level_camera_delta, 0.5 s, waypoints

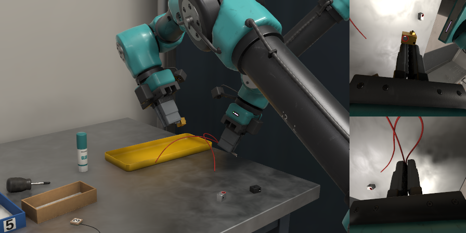R 135 368 1084, -42 91 2, 53 23 81, 5. L -5 286 1015, 44 83 -34, 52 -55 -66, 5. Camera 437, 0 27 96, 100 -2 0

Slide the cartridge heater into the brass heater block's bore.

R493471496506477531496 L499502489498499496496
